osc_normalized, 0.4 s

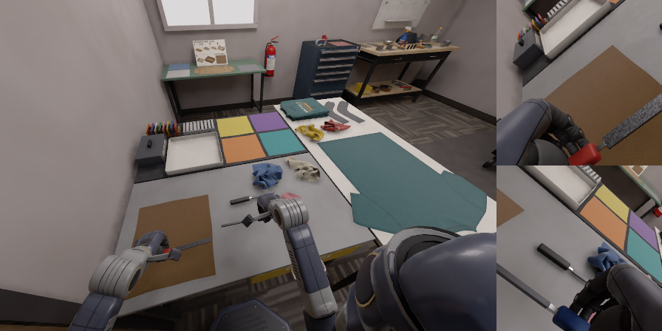R 401 -160 893, 0 0 -100, 100 1 0, 16, tips 15 30 124, 21 61 126, 4 61 125, -12 60 122, -28 57 109. L 376 200 864, 0 0 -100, -100 0 0, 16, tips 15 -30 124, 21 -61 125, 4 -61 126, -13 -60 122, -28 -57 109. Base. Head -15 45. Camera 110 -21 1479, 68 -18 -71, -26 -97 0

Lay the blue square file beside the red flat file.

[0.000, -0.002, 0.000, 0.000, 0.000, 0.000, 0.98, 0.000, 0.000, 0.000, 0.000, 0.000, 0.000, 0.000, 0.000, 0.000, 0.000, 0.000, 0.000, 0.000, 0.000, 0.000, 0.000, -0.002, 0.000, 0.000, 0.000, 0.000, 0.99, 0.000, 0.000, 0.000, 0.000, 0.000, 0.000, 0.000, 0.000, 0.000, 0.000, 0.000, 0.000, 0.000, 0.000, 0.000, 0.011, 0.093, 0.000, 0.000, 0.000]
